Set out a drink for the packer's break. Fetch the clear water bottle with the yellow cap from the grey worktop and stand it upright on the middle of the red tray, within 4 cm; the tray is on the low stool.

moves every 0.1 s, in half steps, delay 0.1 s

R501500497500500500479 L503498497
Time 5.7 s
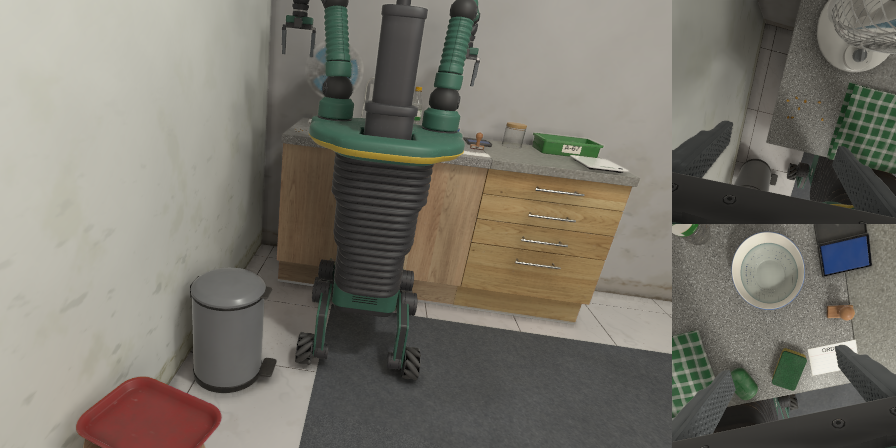C522 R637530758500600500600500490110e611464683 L460518765500600500600500491110e497465696

R494500516504500500500
R482504543509498500500
R471506568511496500500
R462508583513496499500
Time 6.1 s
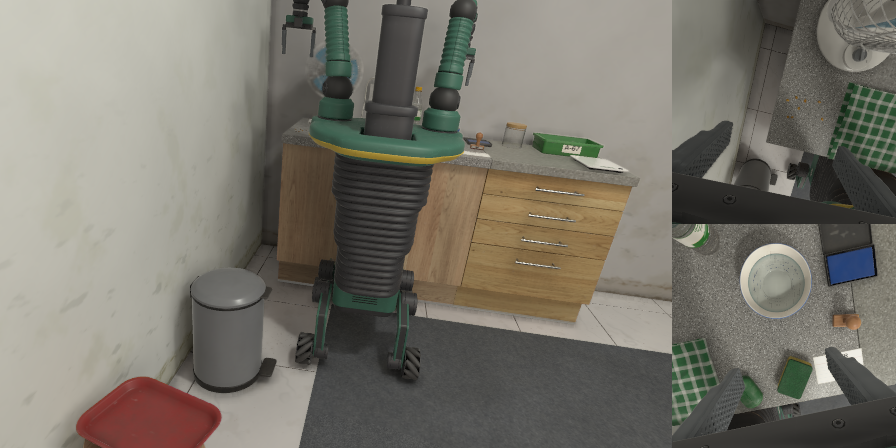C522 R634531764500600504600500491089e611465685 L460518765500600500600500491110e497465696

R459508590515498500500
R458508591515498500500
R459506590515498500500
R459506590515498500500
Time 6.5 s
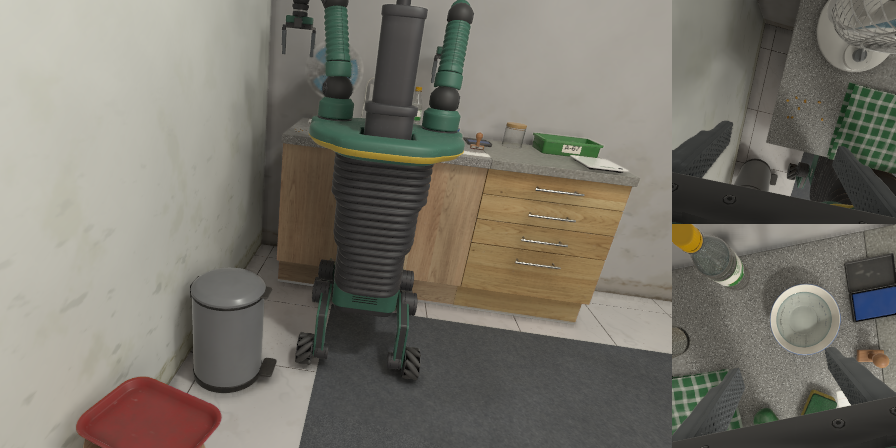C522 R625533784501599513600500493089e612468695 L460518765500600500600500490110e497465696

R459508590515496500500
R460508592514496498500
R460506592514498498500
R459506590515498500500
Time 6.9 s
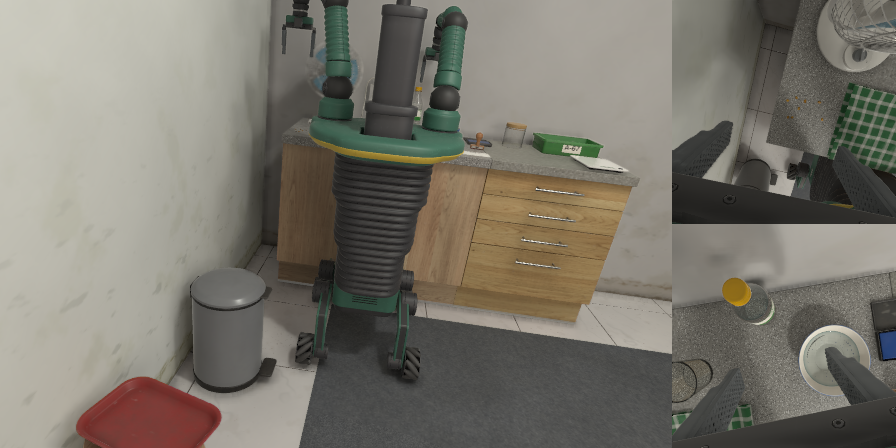C522 R616534803501598522600500495089e611474708 L460518765500600500600500490110e497465696

R464506582515498500500
R471506568515496500500
R482502543513498499500
hold
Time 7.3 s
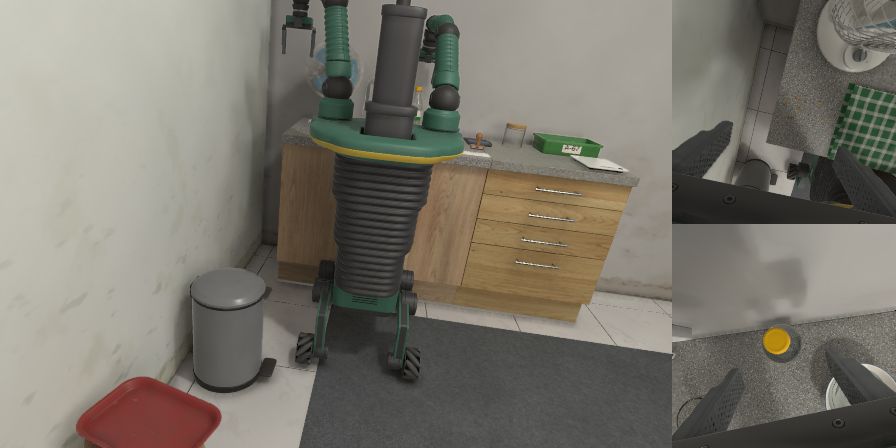C522 R609536820501595531600500497089e609483720 L460518765500600500600500490110e497465696

R502498499503500501500
hold
hold
R503520501
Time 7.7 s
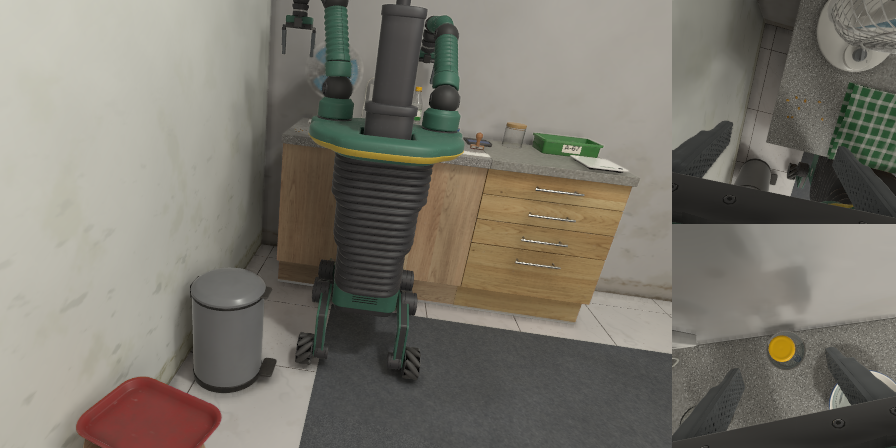C522 R608535821501595532600500497089e608484721 L460518765500600500600500491110e497465696

R503550507500500500497
R504578514
R505592515502500499497
R503590516
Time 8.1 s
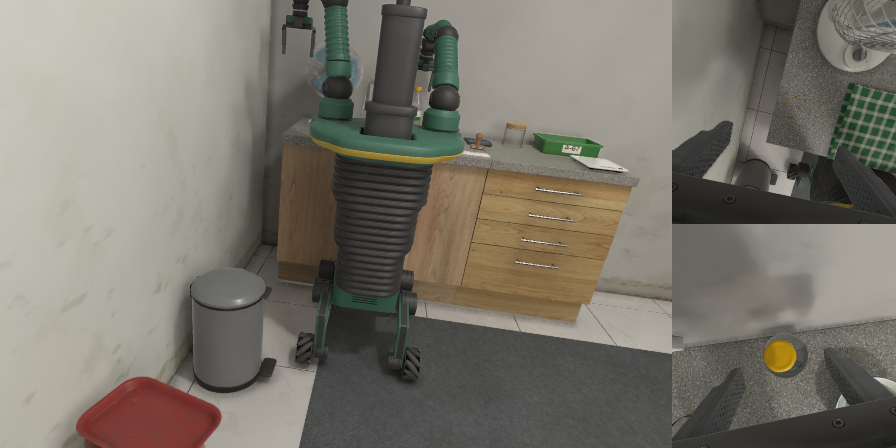C522 R608548824501595532600500497083e609486722 L460518765500600500600500491110e497465696

R502578514503500501497
R502560510
R502542505500500500497
R501524502
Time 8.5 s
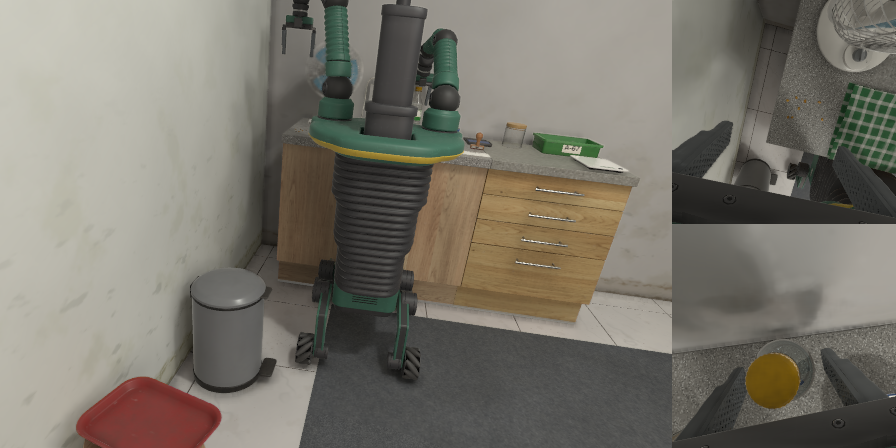C522 R609563827501594533600500497077e609489725 L460518765500600500600500490110e497465696

R502510499500500500497
hold
R502498495501500502497
hold
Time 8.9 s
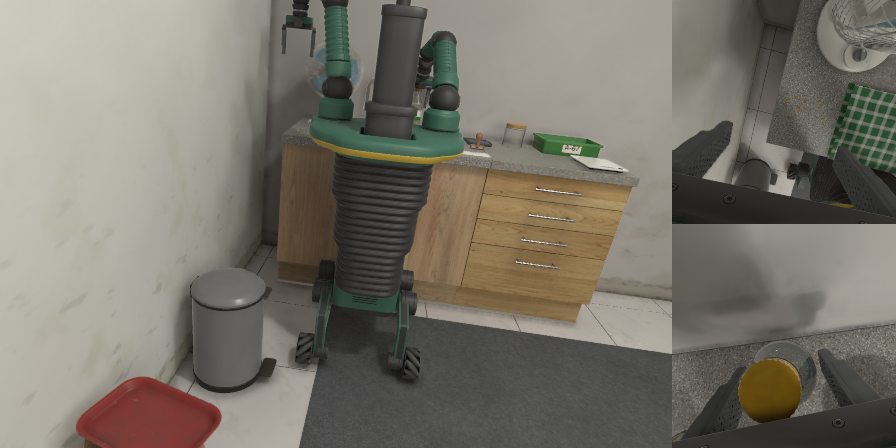C522 R609565828501595532600500497071e609491727 L460518765500600500600500490110e497465696

R501498497500500500497
hold
R501500497500500500497
hold
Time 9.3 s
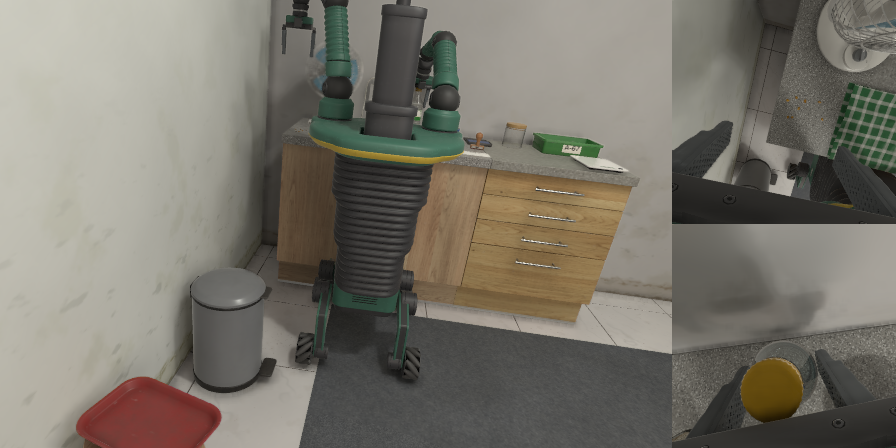C522 R608565828501595532600500497066e609491727 L460518765500600500600500490110e497465696

R502498495500500500497
hold
R503500497500500500497e510512507
R503500497500500500497e524516509
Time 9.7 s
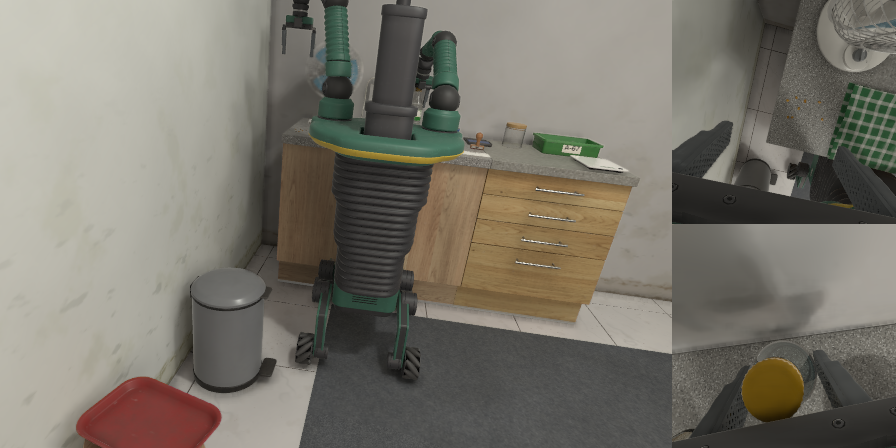C522 R608565828501595532600500497063e609491726 L460518765500600500600500490110e497465696

R503500497501500502497e530516508
R503500497501500502497e533518509
R501500497500500500497e534524511
R501500497501500502497e534526511
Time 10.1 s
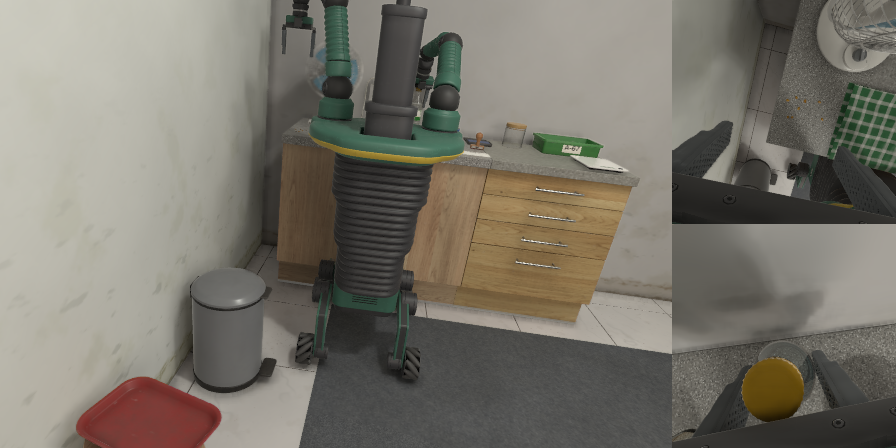C522 R609565828501595533600500497061e615492726 L460518765500600500600500490110e497465696

R501500497501498502497e532528512
R501500497501498502497e531530515
R501500497501500502497e529532516
R501500497501500502497e529536516
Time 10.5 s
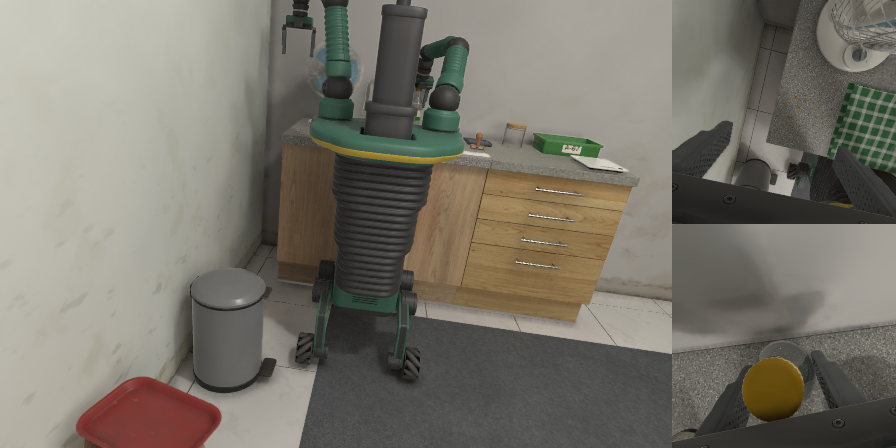C522 R609565828501594533600500498059e623495727 L460518765500600500600500490110e497465696

Re527540516
R501486493501500502497e517528514
R501460488e502506504
R500426480500500500497e488486497
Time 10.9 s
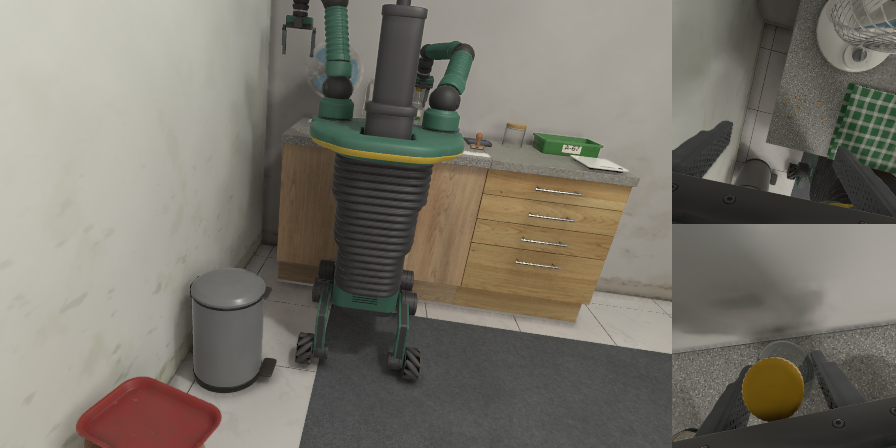C522 R609564827501595533600500497059e630500728 L460518766500600500600500490110e497465696

R498396472e479476492
R495390460
R493398444501498502500
R485422423501496502497
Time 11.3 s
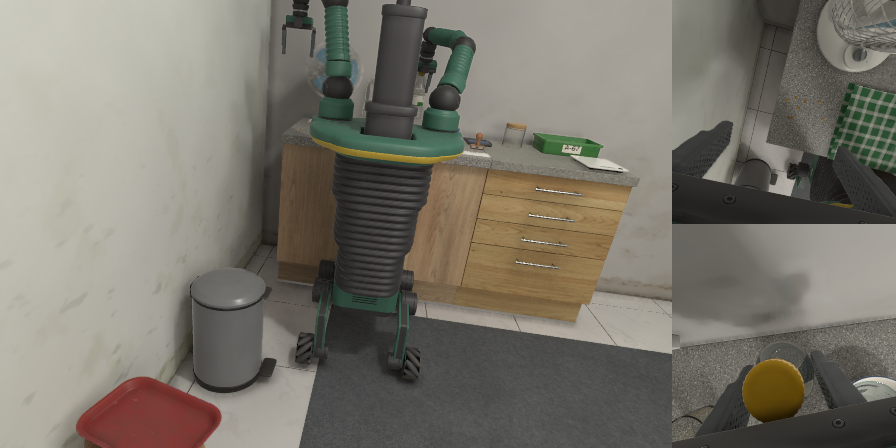C522 R608544821501595532600500498059e629494724 L460518765500600500600500490110e497465696

R478454402503492501500
R473480387502490499500e523442415
R471494381500490500500
R471498381498490501500
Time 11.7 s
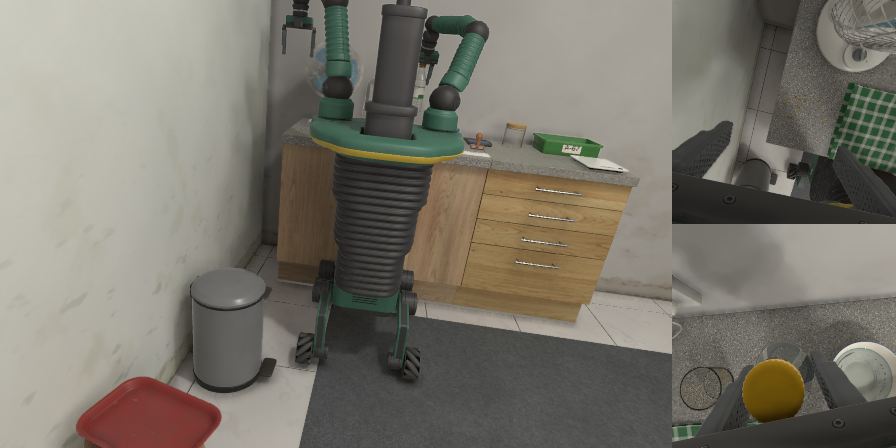C522 R603536801499594534600500503059e633480707 L460518765500600500600500490110e497465696

R472498383498490501500e494458413
R469498382498492501500e495466415
R471500381497492499500e508482424
R471500381497490499500e525498434
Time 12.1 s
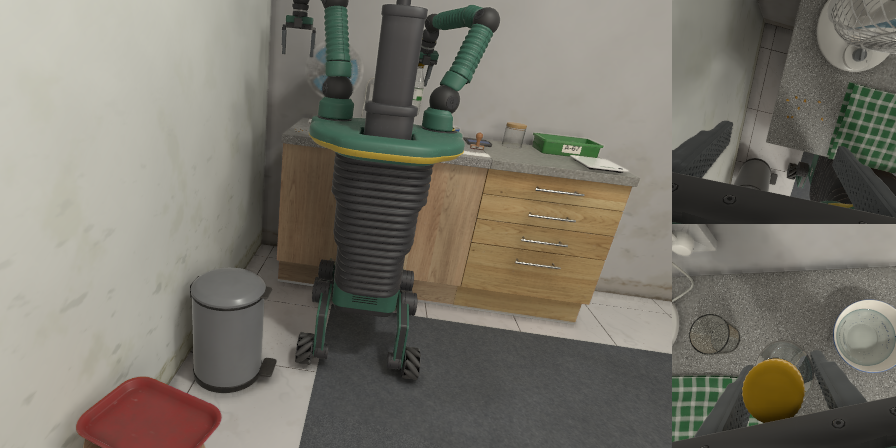C522 R596536778497594534600500510059e634470685 L460518765500600500600500491110e497465696

R472500383498490501500e537508442
R475498391499490503500
R476498403498490501500
R484500430498492501500
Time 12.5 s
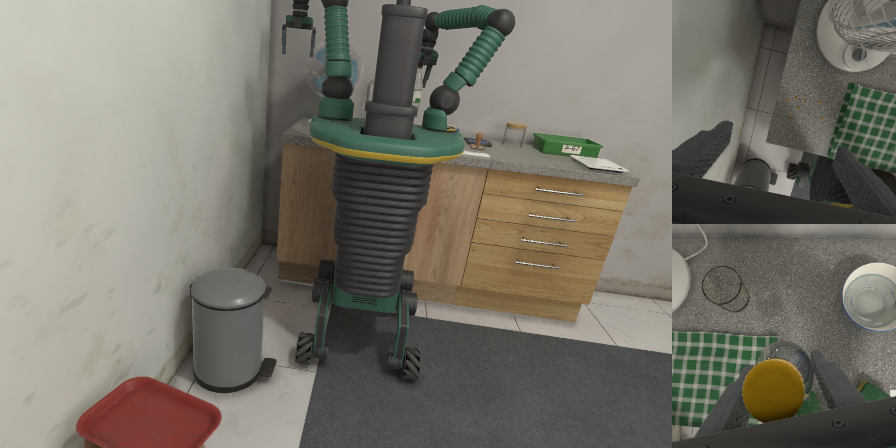C522 R591536755495594534599499517059e642472670 L460518765500600500600500491110e497465696

R492500467
R498498490
hold
hold
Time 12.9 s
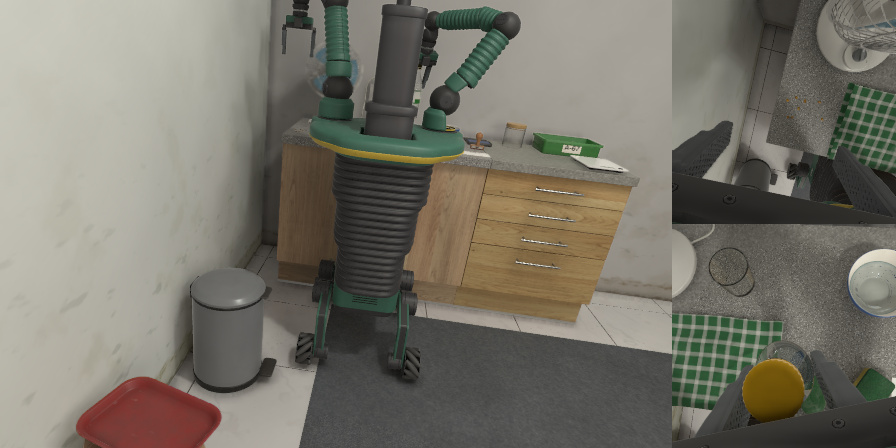C522 R589537749494594533598499519059e646474667 L460518765500600500600500490110e497465696

hold
hold
R503496492
hold
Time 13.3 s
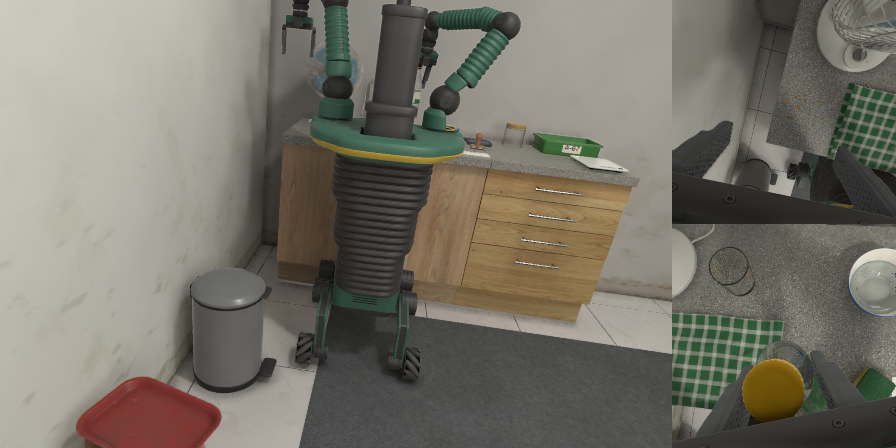C522 R589537749494594533598500519059e646474667 L460518765500600500600500490110e497465696

hold
hold
B498499502
B492494510
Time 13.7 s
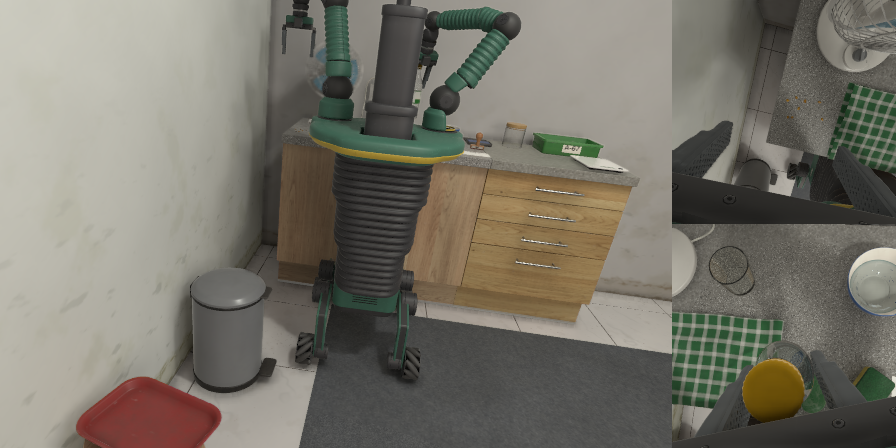C522 R589537748494594533598500519059e646474667 L460518765500600500600500491110e497465696

B484486522
B475478534
B467472545
L510494493 B460467553
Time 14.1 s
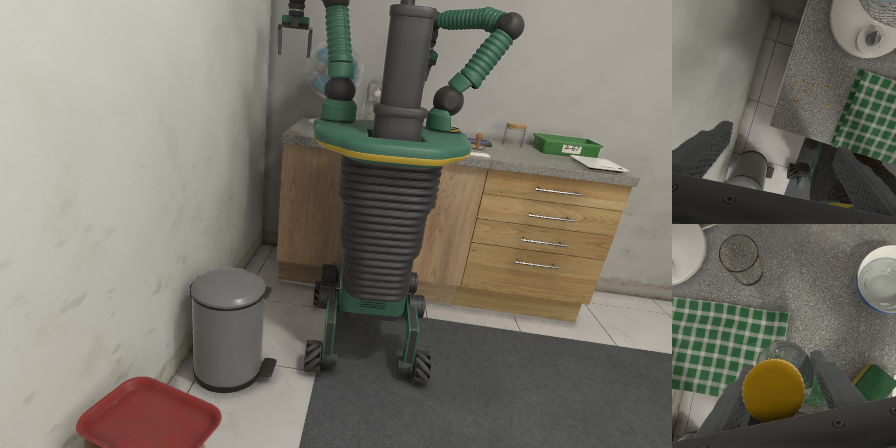C522 R587536742492594532596500527059e651475665 L457518749500600500600500498110e499465685

B454461560
B452459564
B452459566
B454459564
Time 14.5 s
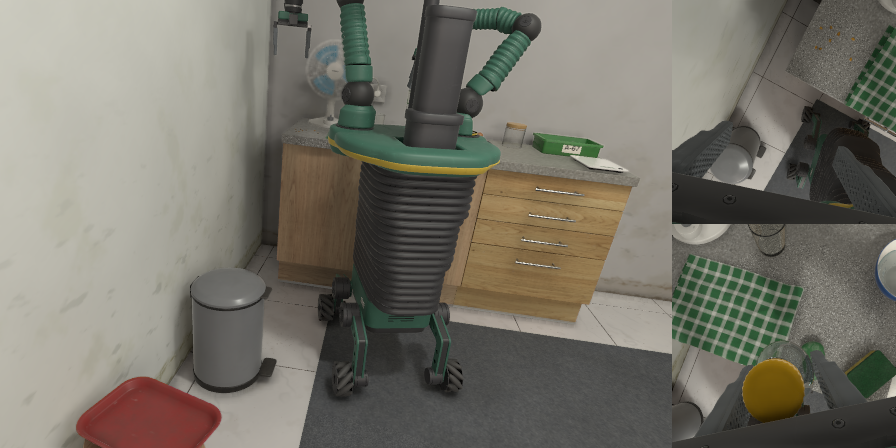C522 R587536725485594530589500545059e663475662 L458518707500600500598500518110e510465655

B456459560
B460463556
B465470549
B472477540
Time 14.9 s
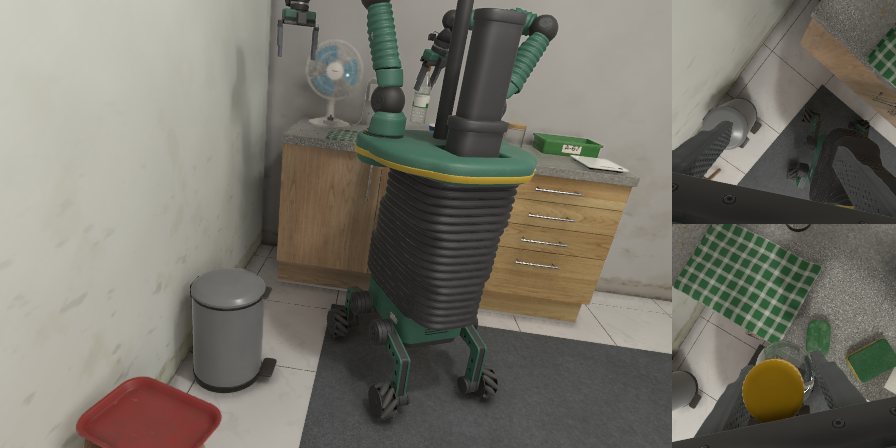C522 R591536711480594526580500560059e675474663 L467518670500600500594500535110e527466627

B479484529
B488491517
B494498508
B491505511
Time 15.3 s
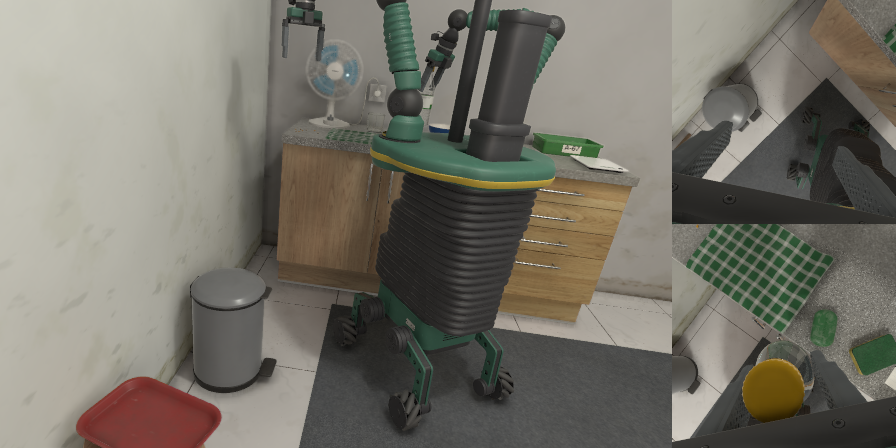C522 R592536704478594525575500566059e680473663 L472517654500600500591500542110e536466614

B479513525
B466519539
B456523550
B451525557
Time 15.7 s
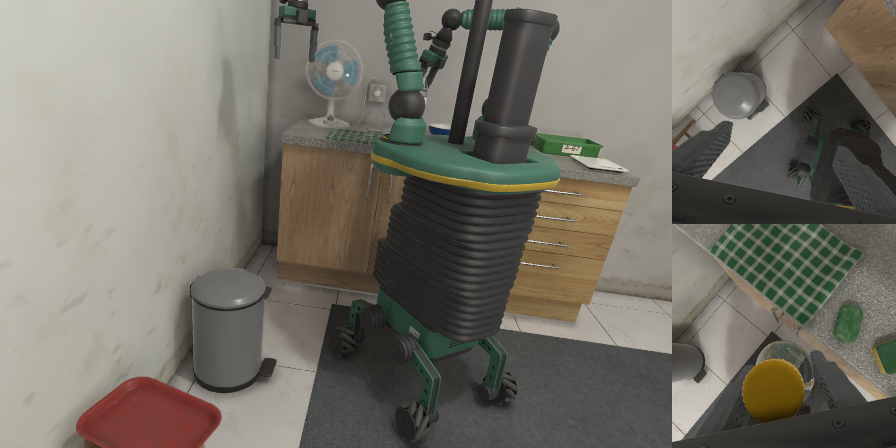C522 R581537691476594522569500573059e675473658 L466518629500600499587500550110e535466599

B449526559
B451525557
B457522550
R505498502 B466517540
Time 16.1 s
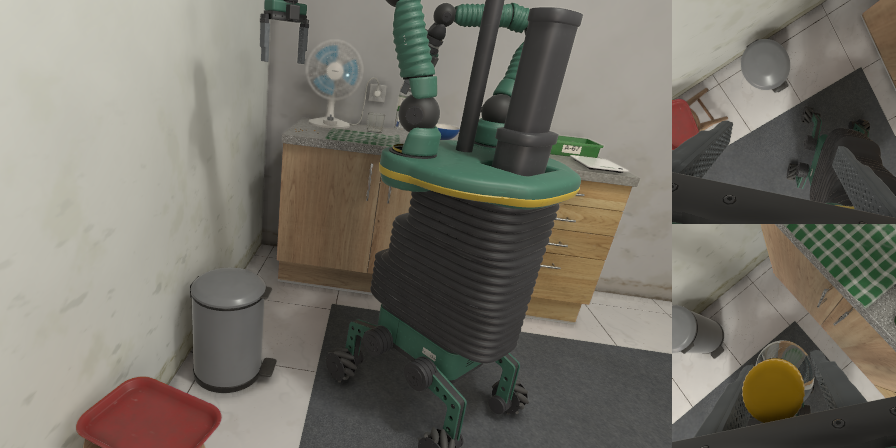C522 R566536659473594518555500584059e665474645 L464518578500600500576500565110e537466562

B477511527
B490505512
B499505506
B501510509
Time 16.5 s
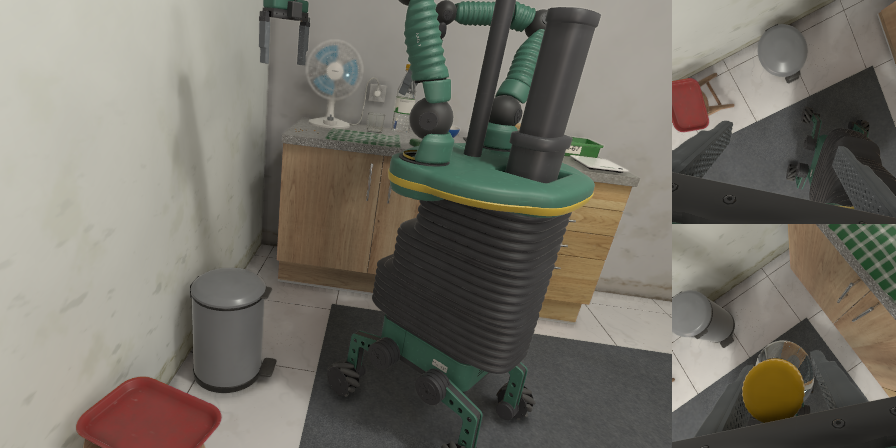C522 R563536646471594517549499587059e661474638 L467518559500600501572500570110e542466544

B499519517
B497528525
B496535533
B495541540
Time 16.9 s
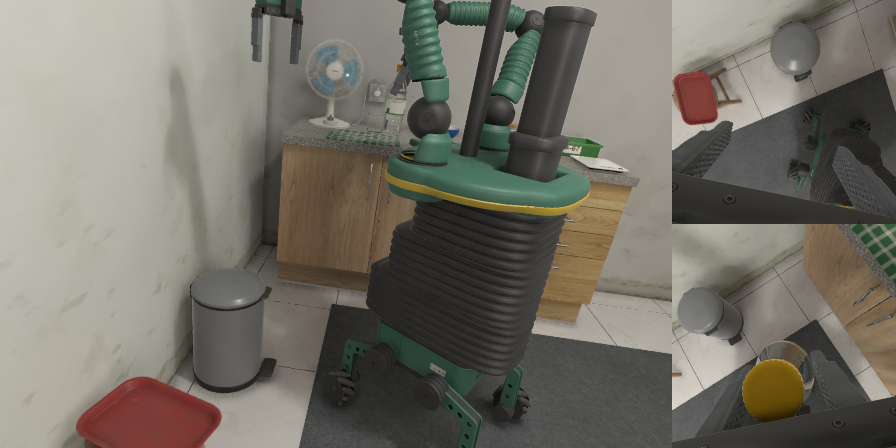C522 R552536638470594514543500590059e652473635 L462517545500600499567501574110e537466535

B494547545
B494553551
B493557556
B492561560
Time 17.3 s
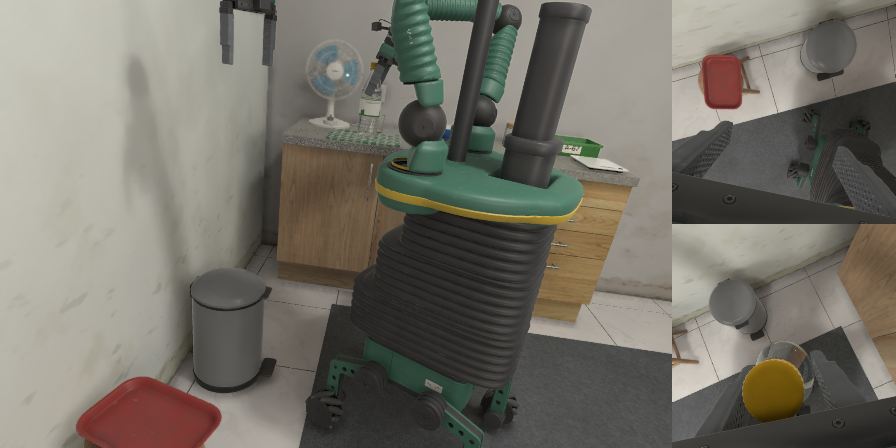C522 R527536610468594510529500596059e628473623 L451518505500600500555500583110e528466508

B491564563
B490567565
B490568567
B490569567
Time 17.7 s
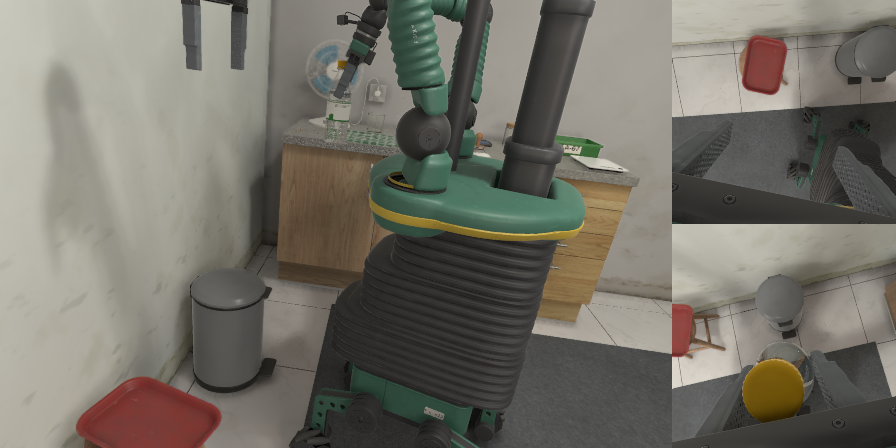C522 R502536569467594503510500599059e599473602 L448518451500600500538500592110e524466470

B490568566
B490566565
B491564563
B492561559
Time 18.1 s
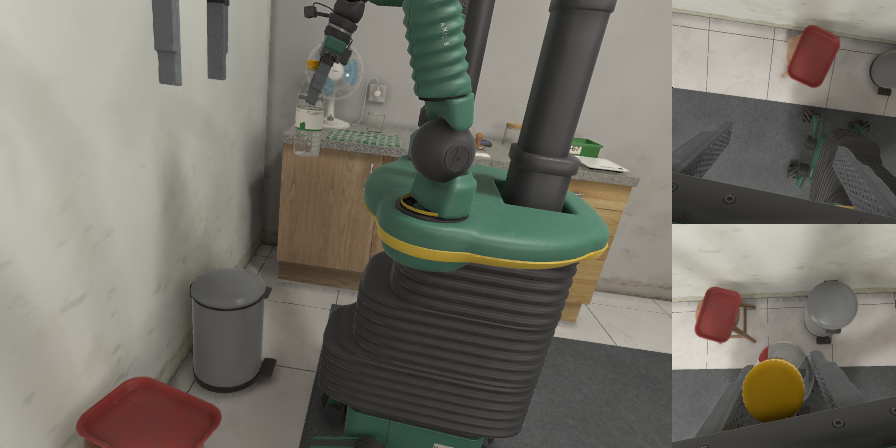C522 R485536522467594497490500599059e573474574 L457518395500600500518500598110e527466430

B493556555
B493551550
B494545544
B496539538
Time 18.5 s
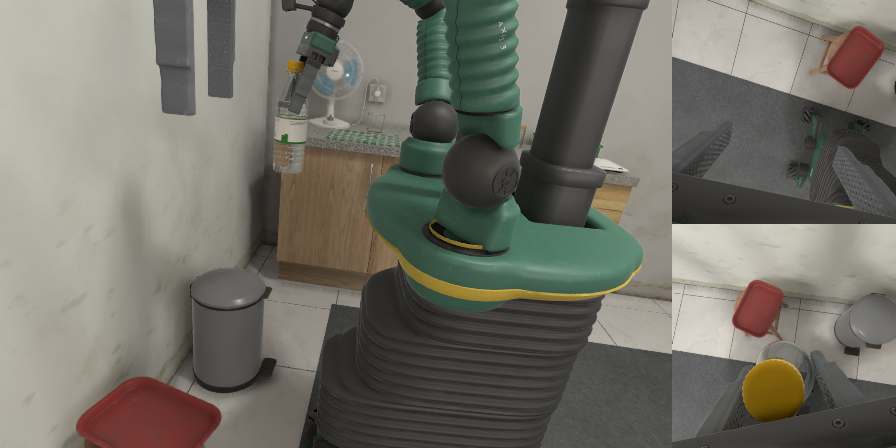C522 R479536482468594492473500596059e556474547 L471518352500600501502499600110e535466397

B497532531
B497525524
B498517516
B499509509
